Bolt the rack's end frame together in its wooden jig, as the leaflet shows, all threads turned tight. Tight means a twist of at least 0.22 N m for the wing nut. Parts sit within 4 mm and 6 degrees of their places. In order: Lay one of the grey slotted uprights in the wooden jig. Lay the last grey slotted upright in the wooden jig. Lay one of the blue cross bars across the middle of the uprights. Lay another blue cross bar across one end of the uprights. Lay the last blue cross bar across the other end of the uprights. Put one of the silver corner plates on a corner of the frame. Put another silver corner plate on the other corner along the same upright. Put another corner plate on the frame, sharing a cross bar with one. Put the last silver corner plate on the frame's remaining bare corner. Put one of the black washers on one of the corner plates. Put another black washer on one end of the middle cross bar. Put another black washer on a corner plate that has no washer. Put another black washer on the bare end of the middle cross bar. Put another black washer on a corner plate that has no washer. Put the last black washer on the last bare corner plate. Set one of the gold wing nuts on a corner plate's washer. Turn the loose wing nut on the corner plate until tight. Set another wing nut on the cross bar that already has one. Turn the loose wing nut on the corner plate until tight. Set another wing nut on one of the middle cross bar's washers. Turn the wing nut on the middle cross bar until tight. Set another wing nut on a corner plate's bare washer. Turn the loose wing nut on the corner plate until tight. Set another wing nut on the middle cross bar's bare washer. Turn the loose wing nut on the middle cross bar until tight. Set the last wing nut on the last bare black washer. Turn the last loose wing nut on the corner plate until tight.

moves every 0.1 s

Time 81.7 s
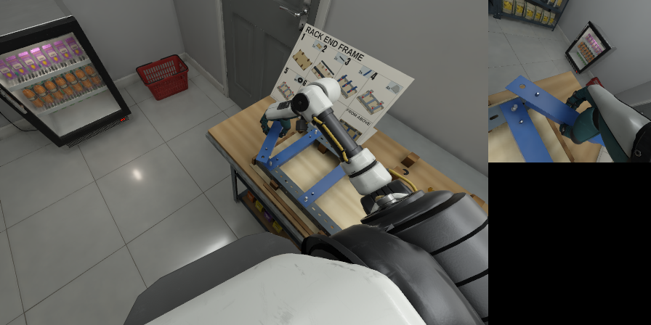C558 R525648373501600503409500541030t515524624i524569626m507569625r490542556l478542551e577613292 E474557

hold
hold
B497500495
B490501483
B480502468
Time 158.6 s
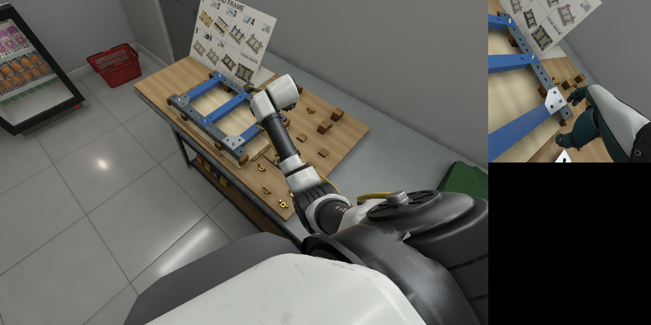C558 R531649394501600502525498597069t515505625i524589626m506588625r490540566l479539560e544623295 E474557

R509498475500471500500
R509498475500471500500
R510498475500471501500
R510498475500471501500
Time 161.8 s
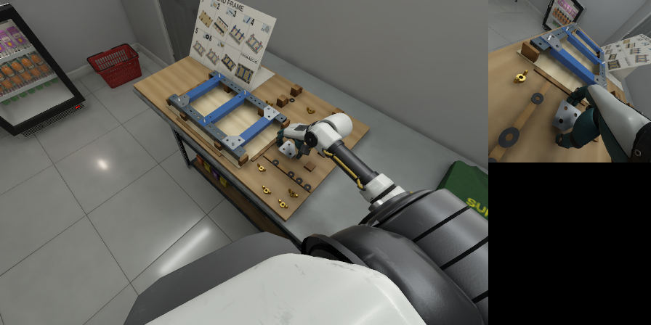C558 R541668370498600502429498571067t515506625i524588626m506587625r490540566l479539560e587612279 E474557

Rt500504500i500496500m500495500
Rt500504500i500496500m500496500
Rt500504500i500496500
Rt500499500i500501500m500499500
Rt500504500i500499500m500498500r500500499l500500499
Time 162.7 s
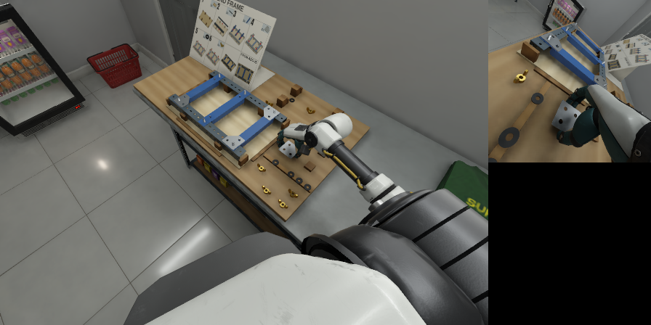C558 R541668370498600502429498571057t515511625i523583626m506582625r490540563l479539557e587612279 E474557

Rm500496499
Rr500501498l500501498
hold
R499497499
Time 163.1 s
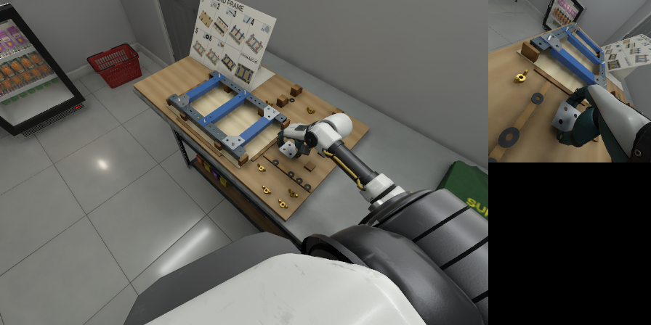C558 R541668370498600502429498571056t515511625i523582626m506582625r490540560l479540554e587612279 E474557

R499495499r500501499l500501499
R499492500
R499489500
R499479500
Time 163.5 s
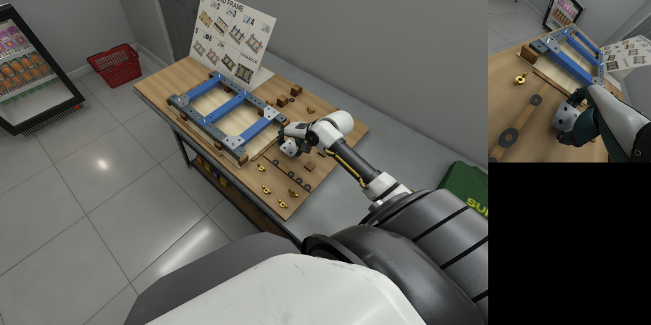C558 R541665370498600502429498571056t515511625i523582626m506582625r490541559l479541553e588611279 E474557

R499470499
R500460500
R499458499
R499470500
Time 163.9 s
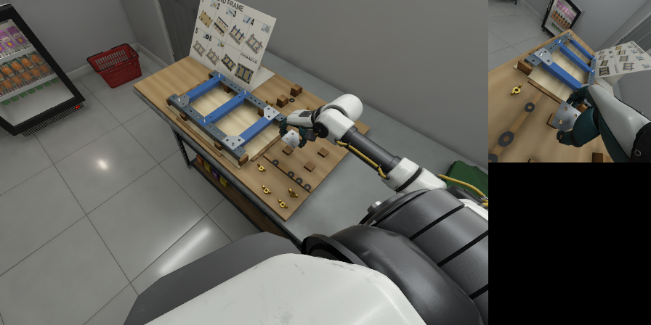C558 R541650370498600502429497571056t515511625i523582626m506582625r490541559l479541553e597601282 E474557

R498487499
hold
hold
R499498500
B502501500
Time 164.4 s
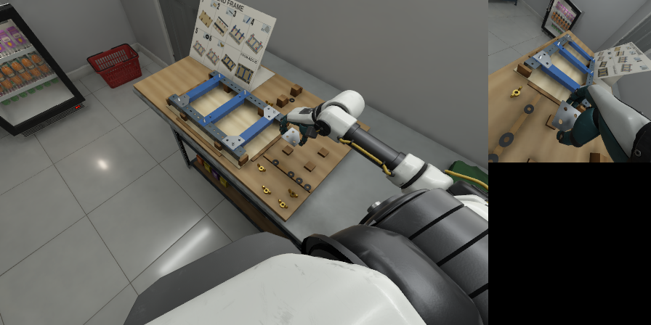C558 R541649370498600502429498571056t515511625i523582626m506582625r490541559l479541553e599598283 E474557

B508502500
B516505500
B525508500
B532511501
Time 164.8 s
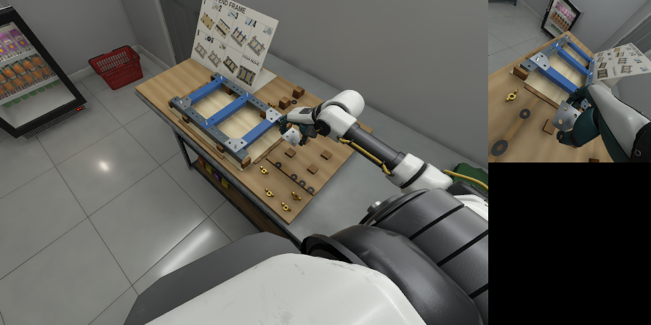C557 R540649371498600502429497571056t515511625i523582626m506582625r490541559l479541553e597599285 E474557

B540513501
B545515501
B548516500
B550517500
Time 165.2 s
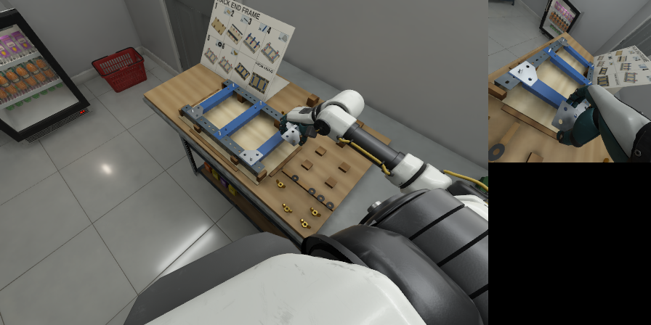C558 R540649370498600502429498571056t515511625i523582626m506582625r490541559l479541553e598598284 E474557

B550517500
Rt499506500i501498500 B549516501
B547515501
B542514501
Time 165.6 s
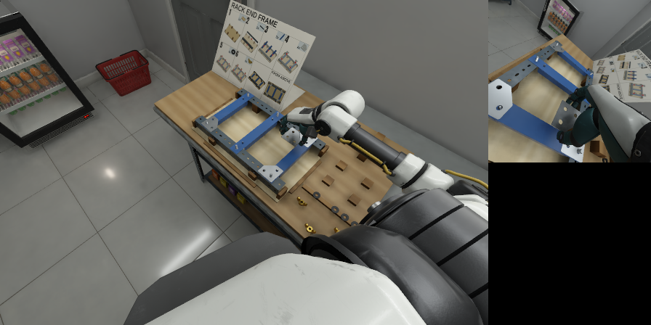C558 R541649370498600501429498571056t514511625i524582626m506582625r490541559l479541553e599598283 E474557

B537512500
B529509500
B522507500
B512504501
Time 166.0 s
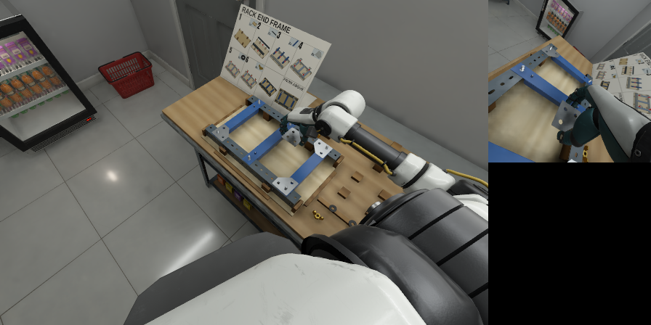C558 R541649369498600501429498571056t514511625i524582626m506582625r490541559l479541553e600597282 E474557

hold
hold
hold
hold
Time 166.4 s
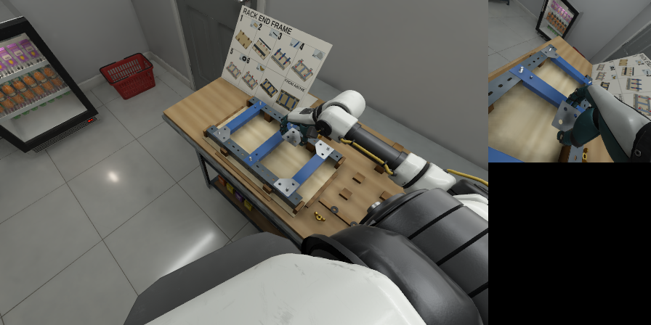C558 R541649370498600502429498571056t514511625i524582626m506582625r490541559l479541553e599597283 E474557

Rt501506500
hold
hold
hold
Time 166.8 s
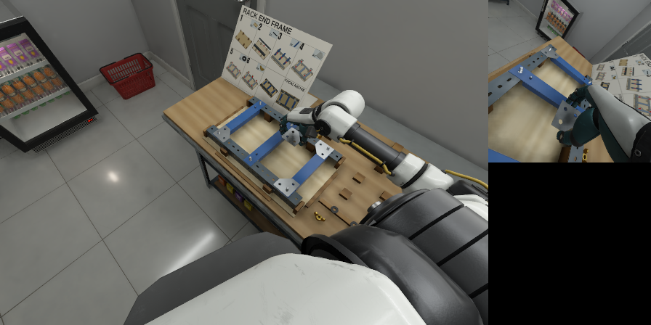C558 R541649370498600502429498571056t515511625i524582626m506582625r490541559l479541553e599598283 E474557

hold
R497498503500504500500
R494497508500508500500
R489497515500515500500
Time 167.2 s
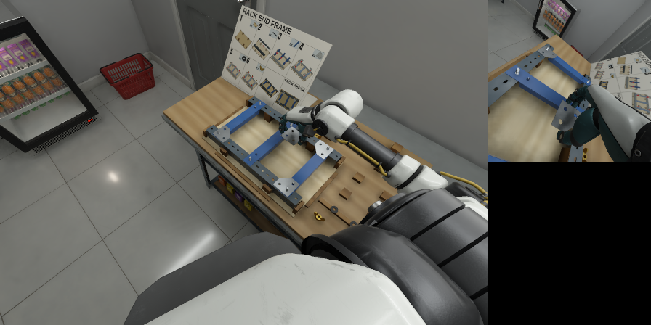C558 R540649372498600501433498574056t515511625i524582626m506582625r490541559l479541553e596601284 E474557

R487498520500520500500
R485499523500523500500
R486499524501523500500
R486498524501524500500
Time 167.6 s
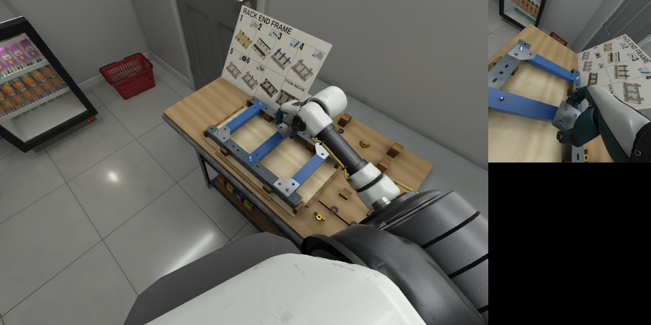C558 R535648380498600502456497590056t515511625i524582626m506582625r490541559l479541553e579615285 E474557

R486498524501524500500
R485498524500524500500
R485499524500524500500
R485499524501524499500
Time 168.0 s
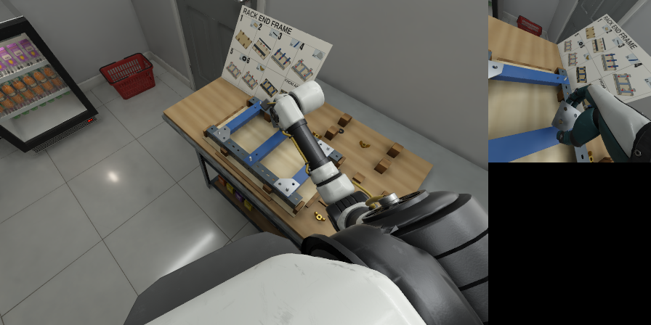C558 R530648390498600502487497599056t515511625i524582626m506582625r490541559l479541553e558622291 E474557

R485499523501524499500
R486498523501524499500
R486498523501524500500
R486498523501524500500
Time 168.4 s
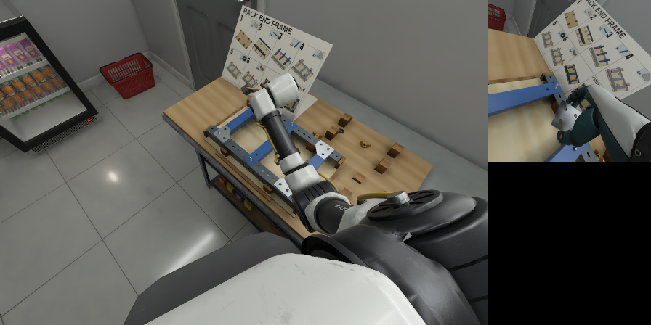C558 R526648398499600503515497599056t515511625i524582626m506582625r490541559l479541553e539621298 E474557

R486498523501524500500
R486498523501524499500
R485498523501524499500
R485498522501523499500
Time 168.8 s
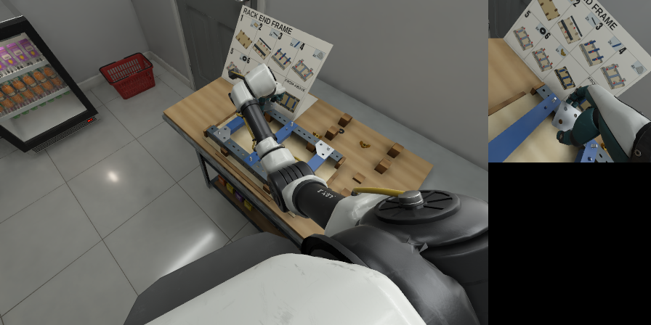C558 R520649407500600504546496589056t515511625i524582626m506582625r490541559l479541553e525614307 E474557

R487497521501522500500
R490498515500516500500
R494499509500510500500
R497506503t501506500i499498500
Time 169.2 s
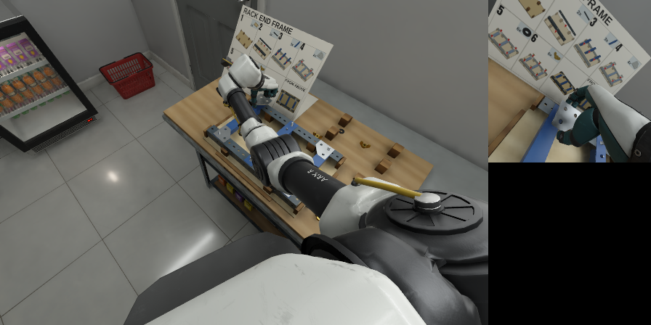C558 R516649415501600504567496574056t515511625i524582626m506582625r490541559l479541553e517602316 E474557

R499511500501502500500
R500509498
R500502498501500500500
hold
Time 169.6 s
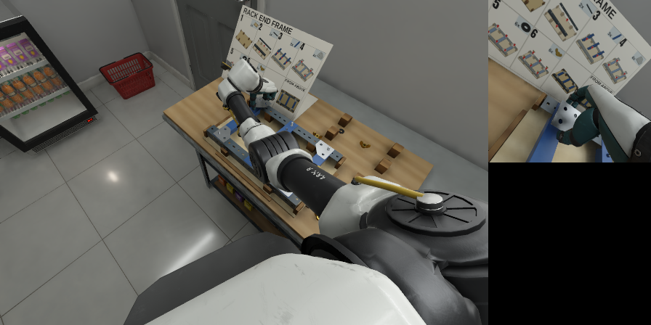C558 R515652416501600505570496572056t516511625i524582626m506582625r490541559l479541553e516602316 E474557

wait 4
R500498498
hold
hold
R500499497501500501500
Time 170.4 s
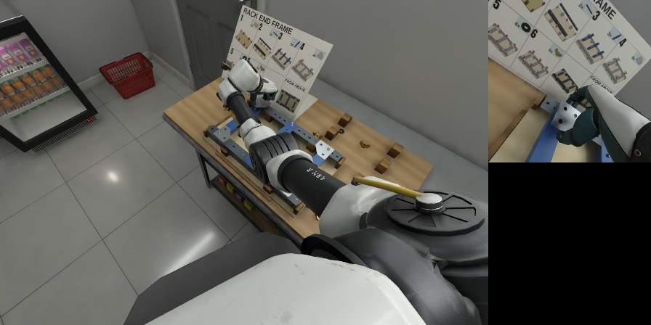C558 R516652415501600505569496572056t516511625i524582626m506582625r490541559l479541553e516602316 E474557

R500501497501499502500t499505499
R500502497
R501501498
hold
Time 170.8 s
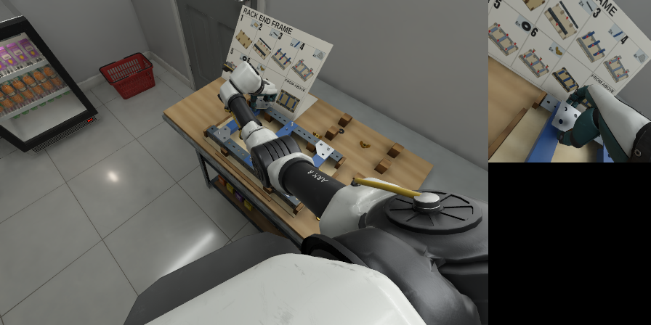C558 R516654415500600505569496573056t515511624i524582626m506582625r490541559l479541553e517603315 E474557

R500500499
hold
R500500499
hold
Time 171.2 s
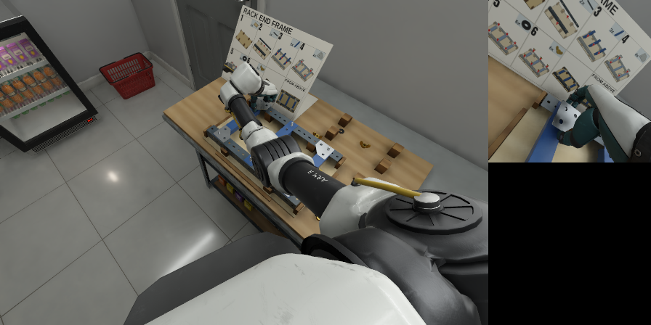C558 R516654415500600506569496573056t515511624i524582626m506582625r490541559l479541553e517603315 E474557

hold
hold
R500496498
R500494498
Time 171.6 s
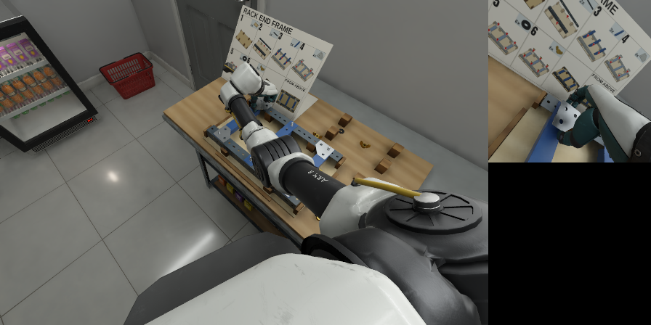C558 R516654415500600506569496573056t515511624i524582626m506582625r490541559l479541553e517603315 E474557

R500493498
R500494499
R500495499
hold
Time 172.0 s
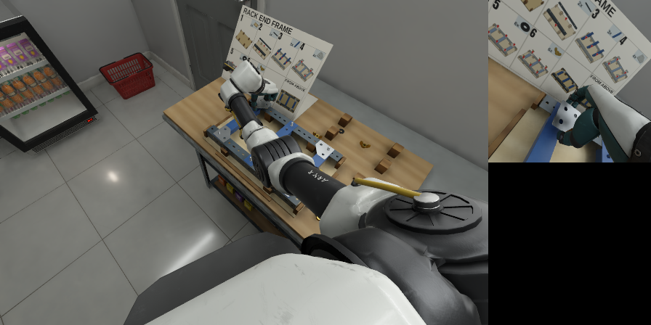C558 R516653415500600506569496573056t515511624i524582626m506582625r490541559l479541553e517604315 E474557

R499497498
hold
hold
R498499499498501498500
R496499500496501496500
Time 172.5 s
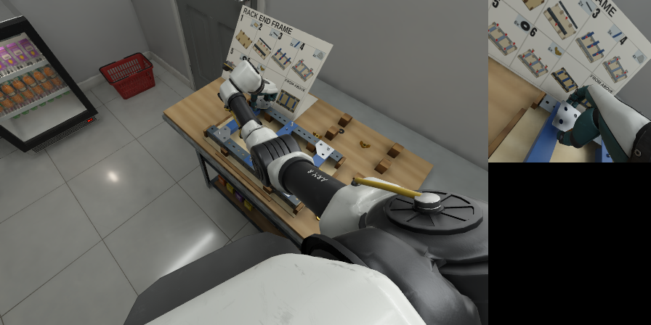C558 R516653415501600504569497572056t515511624i524582626m506582625r490541559l479541553e517603316 E474557

R496498500496501497500
hold
hold
hold
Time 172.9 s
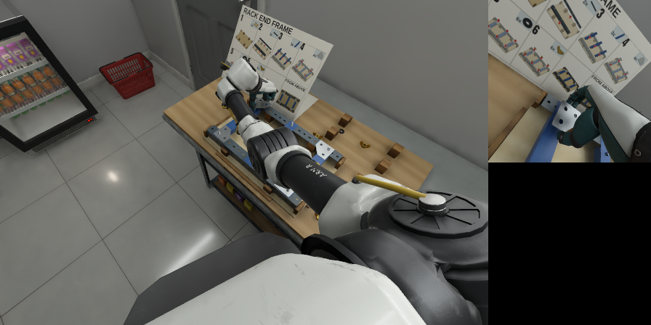C558 R515653415503600501570497572056t515511624i524582626m506582625r490541559l479541553e515599318 E474557

R501499499
R500500499
R500500499500500499500
R500500499
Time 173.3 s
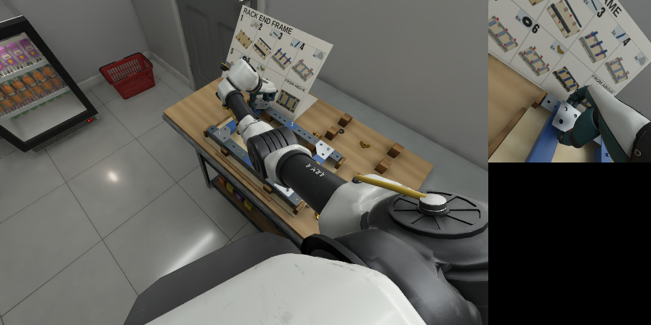C558 R516654415503600501570497572056t515511624i524582626m506582625r490541559l479541553e515599318 E474557

R501500498
R501500498
R501500498
hold
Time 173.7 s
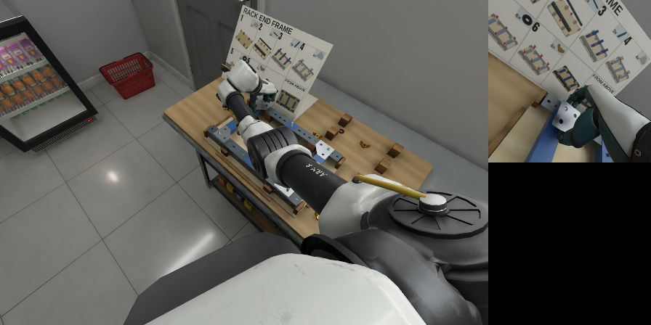C558 R516655415504600501569497572056t515511624i524582626m506582625r490541559l479541553e515599318 E474557

hold
hold
hold
hold
R499498499
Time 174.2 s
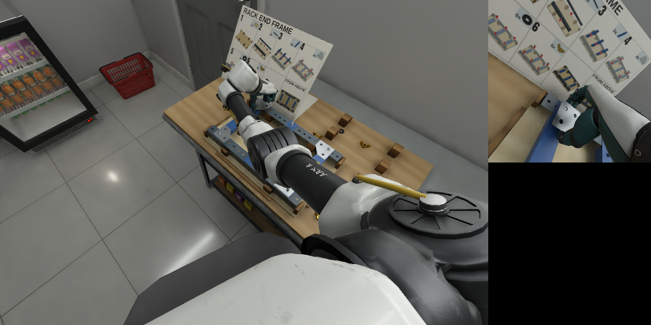C558 R516655415504600501569497572056t515511624i524582626m506582625r490541559l479541553e515599318 E474557

R499499499
hold
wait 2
Rt500503500i500499500m500498500
R500498498t500499500i500499500m500499500
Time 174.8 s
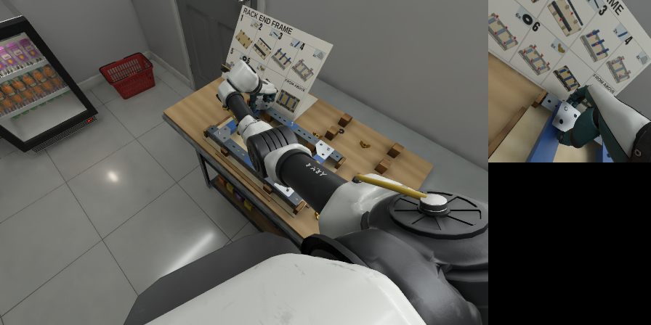C558 R516655415504600501569497572056t515510624i524582626m506582625r490541559l479541553e515599318 E474557

Rt500498500i500502500m500502500
Rt500496500i500505500m500504500
Rt500495500i500506500m500507500r500500502l500500501
Rm500505500r500500503
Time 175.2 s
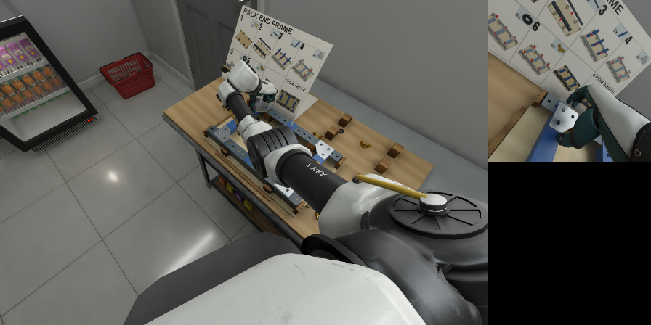C558 R516655415504600501569497572065t515506624i524587626m506586625r490541560l479541554e515599318 E474557

Rt500498500r500500503l500499502
Rr499500503
Rl500500502
Rt500501500r500500502l500500502
Rr500500502
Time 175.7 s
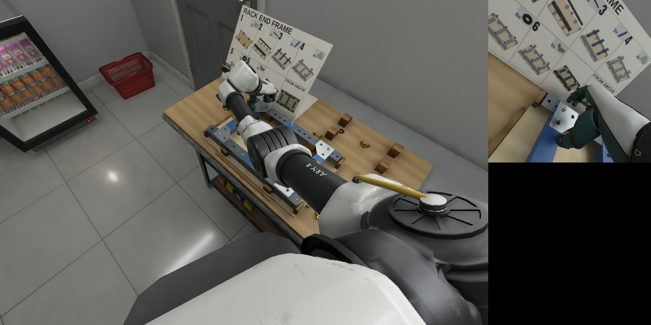C558 R516655415504600501570497572069t515504624i524588626m506589625r490541564l478540557e515599318 E474557

Rl500500502
Rr500499501
R499497498r500499501
R500491498
R500485498l501499501
R500481498
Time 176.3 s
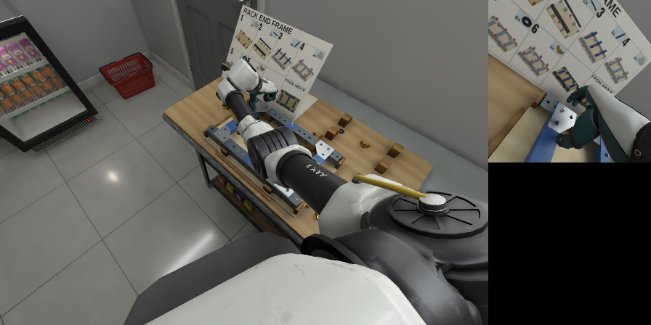C558 R516653415504600501570497572068t515505624i524588626m506589625r490540566l478540559e515599318 E474557

R500482498
R500488498
R500494499
hold
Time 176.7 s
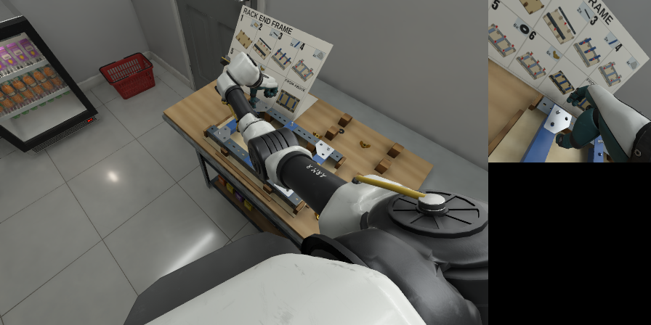C558 R516649415504600501569497572068t515505624i524588626m506589625r490540566l479539559e515600318 E474557

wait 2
Rt500499500i500501500m500499500
Rt500496500i498506500m499489498
Rt500490501i495512500m499467481
Rt500486499i493514498m499460463
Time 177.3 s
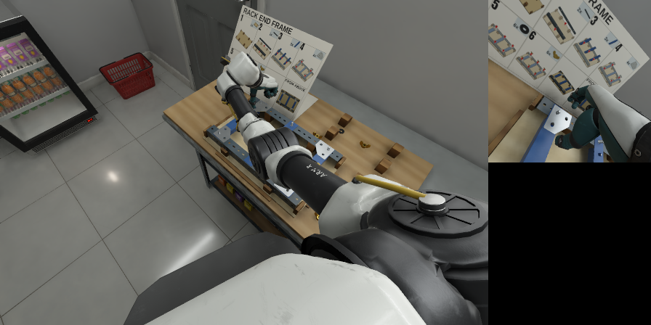C558 R516648415504600501570497572069t515500625i521596626m506572620r490540566l479539559e515600318 E474557

Rt501488498i494510497m500470459
Ri498504498m500490472
Ri498504498m501497489
Rm501499494
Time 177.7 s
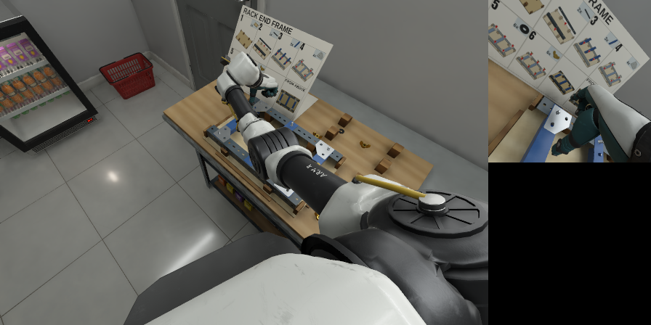C558 R516648415504600501570497572069t515488623i516601625m505544578r490540566l479539559e515600318 E474557

Rm501499496
hold
hold
hold
R500501498t500506501i500498500
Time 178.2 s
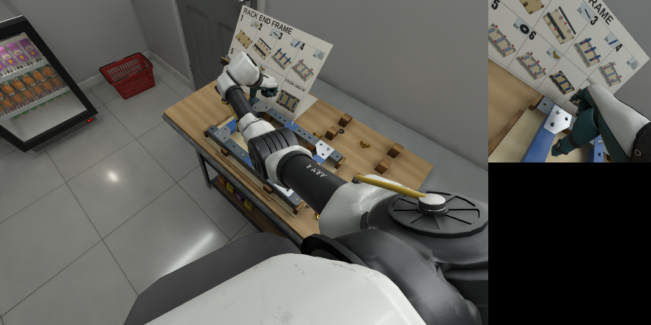C558 R516649415504600501569497572069t515488623i515601625m506543574r490540566l479539559e515600318 E474557

R500503498t500516501i500489500
R500503498t499516498
Rt499513493i500494498
Rt500513485i500492487
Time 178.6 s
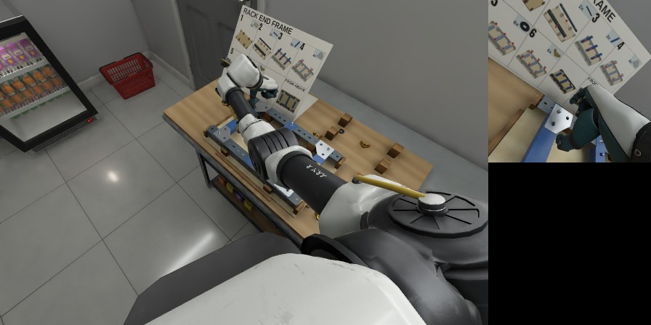C558 R516650415504600501570497572045t515506621i515590625m506543574r490540566l479539559e515600318 E474557

Rt501510485i501489482
Rt501511490i501490485
Rt501510496i501490494
Rt500503499i499501501
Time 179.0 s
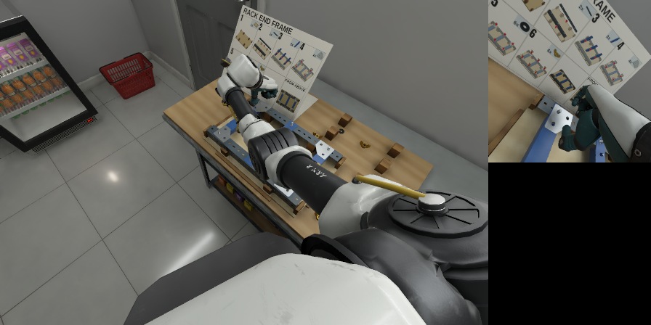C558 R516650415504600501570497572024t516520607i516575608m506543574r490540566l479539559e515600318 E474557

Rt501509498i501495498m500500498r500500498l500500499
Rt500501500i501495499m499500500r500501500l500500501 B497503494
Rm500500501r500501500l500500501 B490511481
Rt500500501m500500501r500500501 B482521464
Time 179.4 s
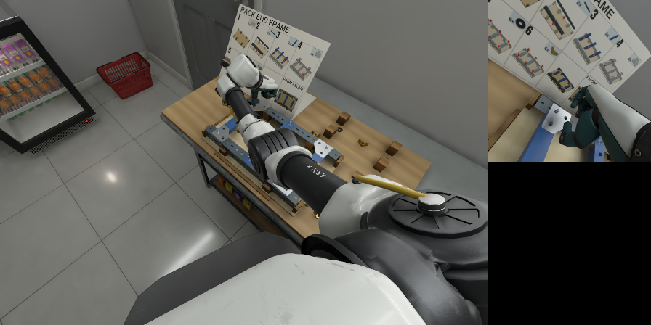C558 R516651414504600500570497572017t517524606i517570607m506543574r490541566l479539560e515600315 E474557

Rt501506498i501493498m500500499r500500499l500500499 B475530448
Rt500499500i500499500m500500499r500499500l500500499 B470536437
Rt500499500m500500501 B466540430
Rm500500501r500500501 B467540431
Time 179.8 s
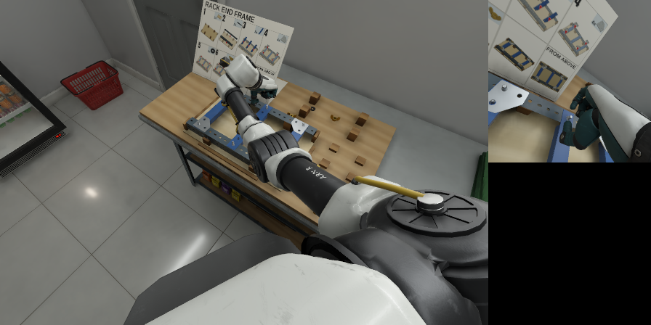C558 R516650414504600501569497572014t517526606i518567607m506543573r490540566l478539559e516601313 E474557

B469537435
B473532444
B480524458
B488514476
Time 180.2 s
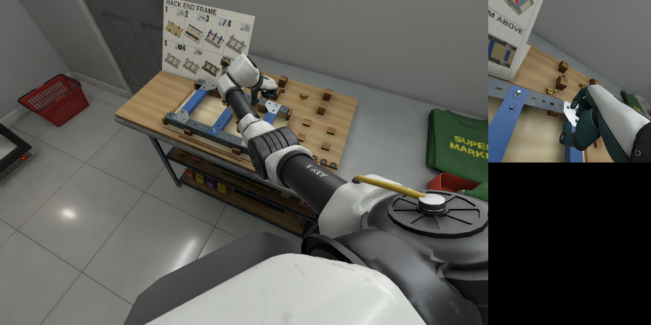C557 R516649416504600501570497572015t517525606i517568608m506543574r490540566l478539559e516600320 E474557

hold
hold
hold
hold
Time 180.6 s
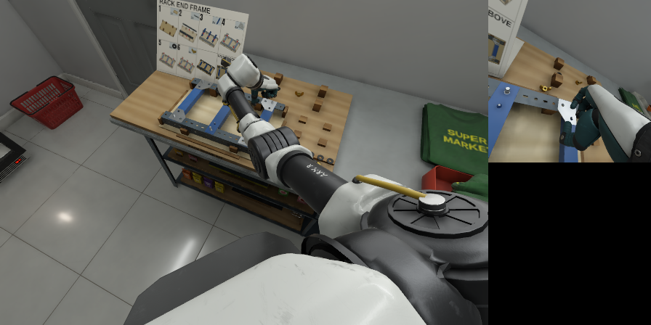C558 R516650415503600501569497572015t517525606i517568608m506543574r490540566l478539559e515600317 E474557

hold
hold
hold
hold
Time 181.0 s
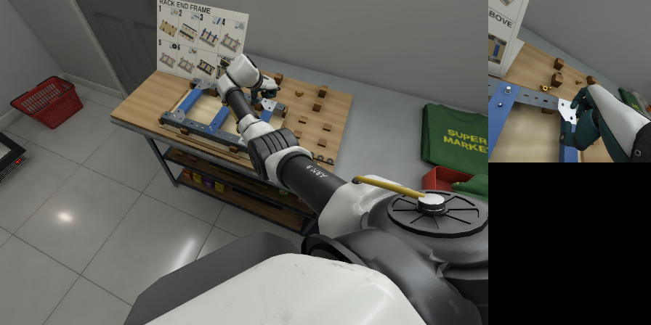C558 R516650415504600501569497572015t517525606i517568608m506543574r490540566l478539559e515600318 E474557

hold
hold
hold
R507499490500497500500
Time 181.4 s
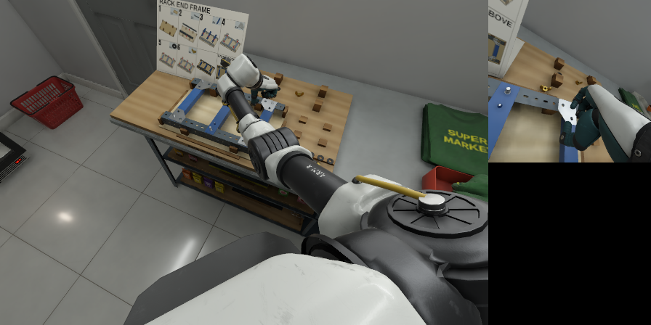C558 R516650415504600501570497572015t517525606i517568608m506543574r490540566l478539559e515600317 E474557

R516501480500494500500
R526502470500491500500
R529500466500489501500
R532499463500488501500
